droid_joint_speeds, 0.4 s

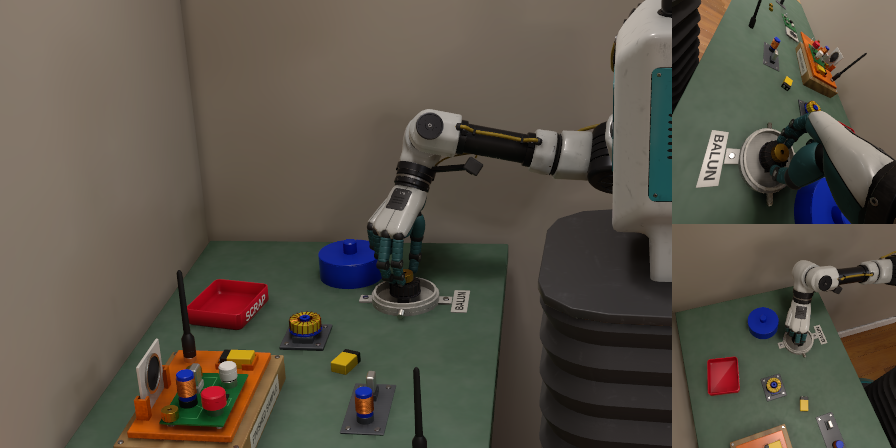R joints 6 44 101 77 -84 -58, 404 -344 52, -1 0 -100, 37 93 0, 34, tips 15 22 125, 23 71 126, 6 72 125, -10 40 66, -21 39 59. Torso joints 397. Base. Camera 65 1303 827, 24 -89 -38, -97 -24 -6

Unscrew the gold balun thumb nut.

[-0.57, -0.07, 0.57, -1.27, 0.73, 2.05, 0.65, 0.000, 0.000, 0.000, 0.000, 0.000, 0.000, 0.000, 0.000, 0.000, 0.000, 0.000, 0.000, 0.000, 0.000, 0.000, 0.000, 0.000, 0.000, 0.000]
